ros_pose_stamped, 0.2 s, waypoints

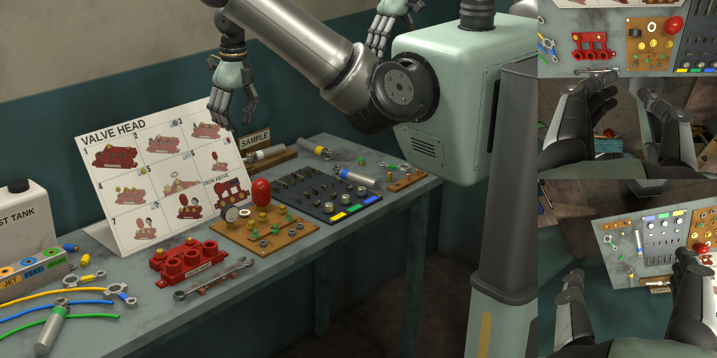R 477 -234 397, 0 -1 -100, 0 100 -1, 126, tips 0 -75 145, 23 74 147, 0 74 147, -23 74 147. L 480 275 318, 1 1 -100, -1 -100 -1, 28, tips 0 24 144, 23 -22 147, 0 -22 147, -23 -22 147. Base. Camera -721 1102 873, 72 -55 -43, -62 -79 -3
right_pose: {position: {x: 0.4770, y: -0.2344, z: 0.3970}, orientation: {x: 0.000, y: -1.000, z: 0.004, w: 0.002}}
right_gripper: {position: 0.1261}
right_thumb: {thumb_x: 0.0000, thumb_y: -0.0753, thumb_z: 0.1451}
right_index: {index_x: 0.0230, index_y: 0.0737, index_z: 0.1467}
right_middle: {middle_x: 0.0000, middle_y: 0.0737, middle_z: 0.1467}
right_ring: {ring_x: -0.0230, ring_y: 0.0736, ring_z: 0.1467}
left_pose: {position: {x: 0.4801, y: 0.2747, z: 0.3184}, orientation: {x: -1.000, y: 0.004, z: -0.003, w: 0.003}}
left_gripper: {position: 0.0282}
left_thumb: {thumb_x: 0.0000, thumb_y: 0.0240, thumb_z: 0.1445}
left_index: {index_x: 0.0230, index_y: -0.0219, index_z: 0.1465}
left_middle: {middle_x: 0.0000, middle_y: -0.0219, middle_z: 0.1465}
left_ring: {ring_x: -0.0230, ring_y: -0.0219, ring_z: 0.1465}
base: {forward: 0.0000, left: 0.0000, turn_left: 0.000}

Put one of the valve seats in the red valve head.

right_pose: {position: {x: 0.4755, y: -0.2391, z: 0.3964}, orientation: {x: 0.000, y: -1.000, z: 0.001, w: 0.000}}
left_pose: {position: {x: 0.4792, y: 0.2716, z: 0.3194}, orientation: {x: -1.000, y: 0.007, z: -0.002, w: 0.002}}
left_thumb: {thumb_x: 0.0000, thumb_y: 0.0248, thumb_z: 0.1449}
left_index: {index_x: 0.0230, index_y: -0.0222, index_z: 0.1466}
left_middle: {middle_x: 0.0000, middle_y: -0.0222, middle_z: 0.1466}
left_ring: {ring_x: -0.0230, ring_y: -0.0222, ring_z: 0.1466}
base: {forward: 0.0058, left: 0.0188, turn_left: 0.032}
